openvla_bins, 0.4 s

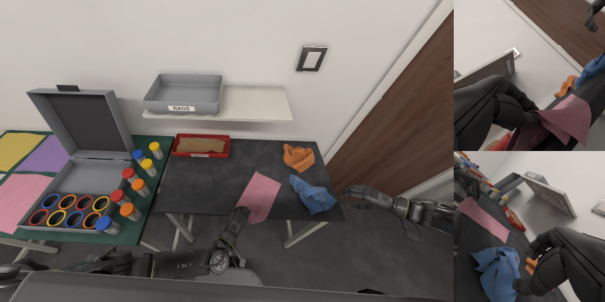R 457 185 624, -39 31 86, -69 -72 -5, 40, tips 13 13 105, 17 66 105, 3 66 105, -11 66 102, -23 68 92. L 81 241 661, 43 -16 89, -31 90 31, 0, tips 13 -31 106, 18 -45 106, 3 -43 107, -10 -38 102, -23 -40 92. Base. Camera 710, 0 -63 -78

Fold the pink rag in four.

129 129 128 128 128 128 127 128 128 128 128 128 128 128 128 128 128 128 128 128 128 128 145 90 126 91 110 144 0 130 108 119 126 136 124 128 132 125 128 128 128 128 128 128 128 128 128
